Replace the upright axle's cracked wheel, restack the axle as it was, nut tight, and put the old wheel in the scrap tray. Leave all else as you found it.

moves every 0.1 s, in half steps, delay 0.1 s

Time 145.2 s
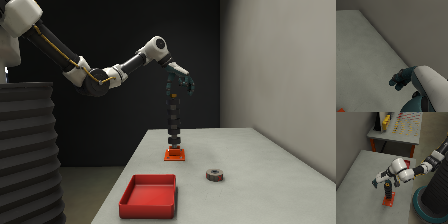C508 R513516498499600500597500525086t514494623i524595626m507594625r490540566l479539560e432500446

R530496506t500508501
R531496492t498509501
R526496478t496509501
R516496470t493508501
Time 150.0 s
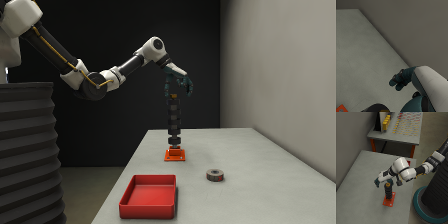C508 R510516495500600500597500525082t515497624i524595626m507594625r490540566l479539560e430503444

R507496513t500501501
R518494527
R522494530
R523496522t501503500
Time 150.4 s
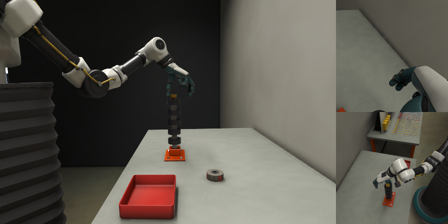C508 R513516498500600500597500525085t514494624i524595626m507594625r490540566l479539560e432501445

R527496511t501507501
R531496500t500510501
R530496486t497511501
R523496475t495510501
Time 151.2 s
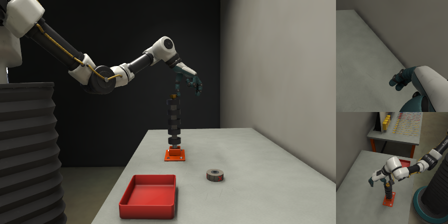C508 R520516495500600501597500525070t515509625i524595626m507594625r490540566l479539560e438498444

R467498488t495491499
R465498501t501493500
R470496514t504493500
R476498523t506495500
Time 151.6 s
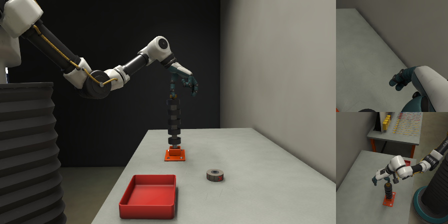C508 R515516492500600500597500525078t508501624i524595626m507594625r490540566l479539560e434502442

R488496529t508496500
R496496531t509499501
R510496529t509502501
R521496522t507505501
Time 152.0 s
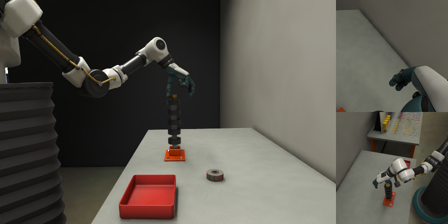C508 R513517497500600500597500525086t513493623i524595626m507594625r490540566l479539560e432501445

R529496510t505507502
R530494498t502508502
R528496486t499508501
R520496478t495508501
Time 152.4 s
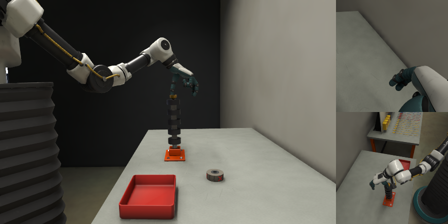C508 R518517500500600500597500525083t523496625i524595626m507594625r490540566l479539560e436497447

R510496469t492506500
R499496464t490503500
R487498464t488499500
R474498473t488493499
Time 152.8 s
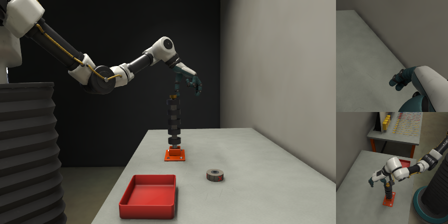C508 R520516495500600501597500524070t521510625i524595626m507594625r490540566l479539560e438498444

R467498486t490488499
R461498500t494486498
R458498513t499487498
R460498516t502492499
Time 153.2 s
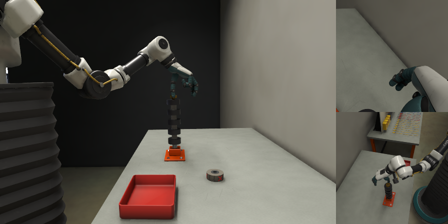C508 R515516492500600501597500525079t508501624i524595626m507594625r490540566l479539560e434502442

R474498511t505496500
Rt505502501
Rt504504501
R498496498t503504501
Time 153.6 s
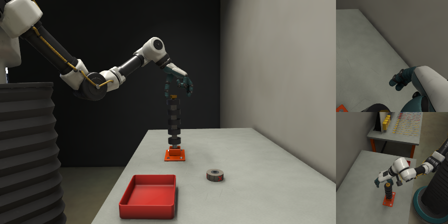C508 R510517495500600500597500525083t513496624i524595626m507594625r490540566l479539560e430503444

hold
R502496508
R511496522
R520496529
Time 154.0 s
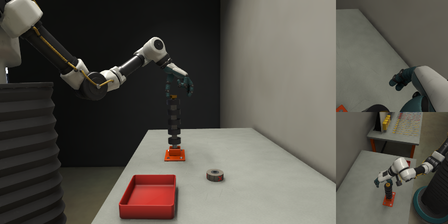C508 R511517495500600500597500525080t515499625i524595626m507594625r490540566l479539560e431503444

R524496526
R526496517t501505501
R529496504t500508501
R529494504t498510501
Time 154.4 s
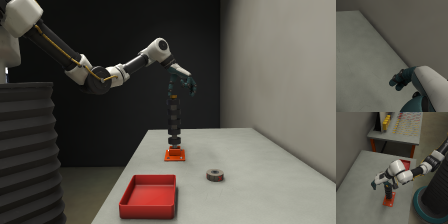C508 R515517500499600500597500525087t518493624i524595626m507594625r490540566l479539560e434499447

R527496513t496510501
R506496521t494508501
R471496518t497503500
R446494505t500498500
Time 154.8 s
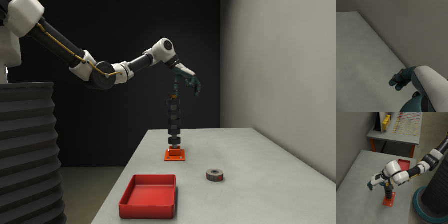C508 R519517503500600500597500525076t515503625i524595626m507594625r490540566l479539560e437495448

R440496484t501496500
R456498464
R481498449
R499496455
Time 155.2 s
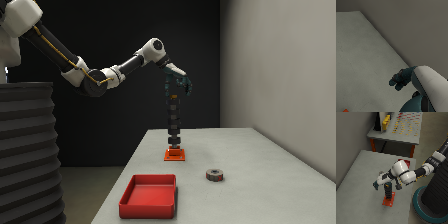C508 R510517499500600500597500525080t515500625i524595626m507594625r490540566l479539560e430501447

R503496475
hold
hold
R494496501
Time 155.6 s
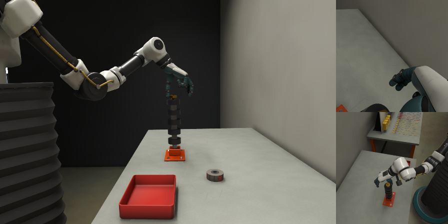C508 R511517494500600500597500525080t515499625i524595626m507594625r490540566l479539560e431503444

R494496499500492500500t500504500i500495500m500494500
R493498497500460500500t500510500i500489500m500488500
R493498497500424500500t500510500i500489500m500488500
R491498496500402500500t500510500i500489500m500488500
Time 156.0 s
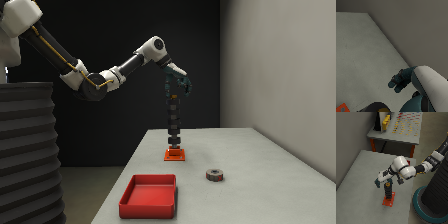C508 R510517494500600500591500541067t515505625i524587626m507586625r490540566l479539560e431504442

R489494496502396500500t500498500i500501500m499500500
R487496497502394500500t500509500i499495500m499495499r500500499l500501499
R487496498502394500500t501525496i499487498m499488497r500500497l500500497
R487496498500394500500t500508500i500495500m500495500r500499500l500501500
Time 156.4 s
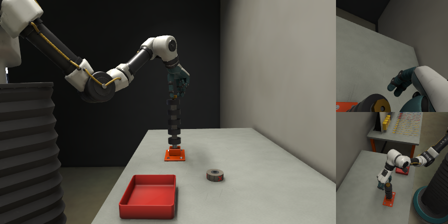C508 R508517494500600500544500590053t515512625i523581626m506579625r490540566l479539559e440505432

R487494498500394500500i500499500r500500501l500500501
R487494498502394502500t499493501i501502501m501503502
R487494498502396502500
R489494498502398502500i500499500
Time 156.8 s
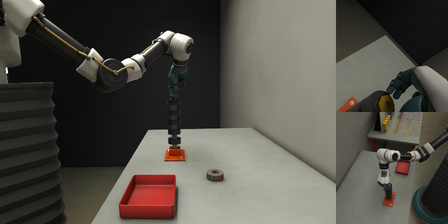C508 R506517493500600499474501597043t515518625i524576626m506575626r490540566l479539560e452496430

R487494498500406500500t500505500i500496500m500496500
R487494498500434500500t500514500i500487500m500487500
R492494500500468500500m500487500
Rt500512500i500488500m500488500
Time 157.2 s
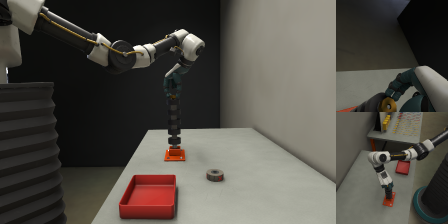C508 R505517493500600500428500569027t515525625i524568626m507568626r490540566l479539560e458481439

Rt501508497i499498498m499498497r500500499l500500499
Rt502524491i498490496m499491494r500500497l500500497
Rt505538482i497483492m499484490l501500497
R496494499t505539481i497480492m499482491r500500497
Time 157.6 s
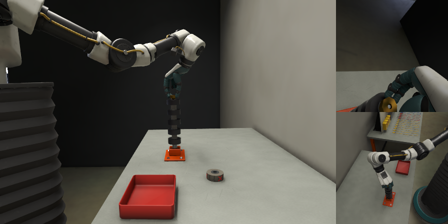C508 R505517493500600500427500568023t515528624i524566625m506566625r490540564l478539558e458479439

Rt505539482i496478492m499480491r500500497l501501498
Rl500500498
Ri497477492r500500497l500500498
Rt506539481r500500497l500500498
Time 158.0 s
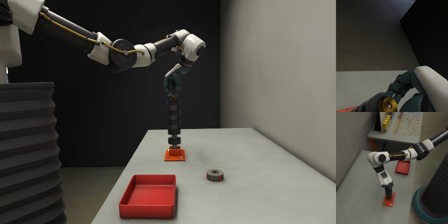C508 R505517493500600500427500568022t514529624i523566625m505565625r490540561l479540555e458480439

hold
Rr500501497l500501498
Rt505534485i495482493m500484493l500501498
Rt504528489i495485495m501487495l500501498
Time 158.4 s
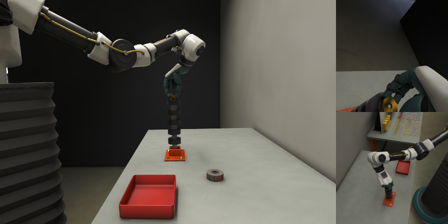C508 R505517493500600500427500568021t514529624i526564625m505565625r491541558l479540553e458480439

R496492501r499501499
R496492501t505529489l500501499
hold
Ri498483494m499486494r500501499
R496494499500512500500t504531488m499485494
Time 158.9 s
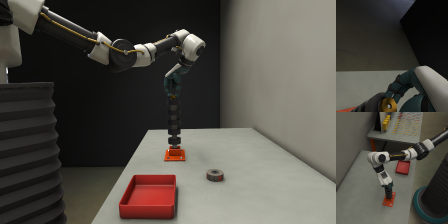C508 R505517493500600500427500568022t515528624i524566626m506565625r490542557l478542551e458480439

R496494499500540500500t504532487i497482494r500501499
R496492499500568500500t504533487
R496494499502586500500
R496494499502594500500m500485493
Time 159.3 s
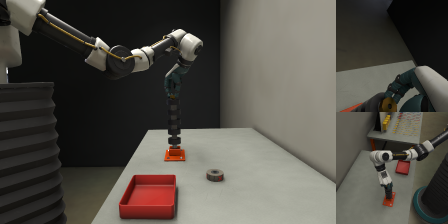C508 R505517493500600500445500584022t514528624i524566626m506565625r490543556l478542551e456487434

R496494501500600500500t505533486i497481493m500484493
R496494501500600500500t506537483i497479492m500482491
R496494501500598500500t507539481i497478491m499481490
R496492501500598498500
